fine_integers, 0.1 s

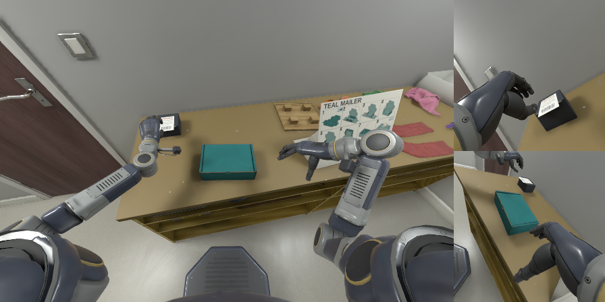R 407 -247 952, -6 19 -98, 72 69 9, 96, tips 15 -12 123, 21 105 125, 4 106 126, -13 106 121, -28 105 102. L 631 296 946, 78 14 -62, -61 -11 -79, 22, tips 15 -28 124, 21 -65 125, 4 -65 125, -12 -66 121, -28 -68 109. Base. Head -1 51. Camera 109 0 1414, 63 -1 -78, -1 -100 0
40742,-24694,95166,-11754,-27697,-2258,9600,1506,-1208,12303,2111,10466,12458,351,10629,12558,-1273,10643,12136,-2823,10464,10206,63103,29618,94631,-17949,15079,-7332,2211,1470,-2825,12426,2121,-6525,12536,407,-6548,12504,-1249,-6578,12138,-2793,-6761,10902,0,0,0,-95,8883

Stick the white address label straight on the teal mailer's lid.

40736,-24691,95133,-11758,-27692,-2260,9600,1512,-1193,12311,2113,10609,12405,354,10648,12556,-1269,10662,12131,-2825,10483,10218,63327,29689,93907,-17844,14968,-7465,2243,1478,-2799,12431,2150,-6555,12572,406,-6566,12506,-1251,-6572,12141,-2784,-6747,10900,8,-6,0,-101,8882
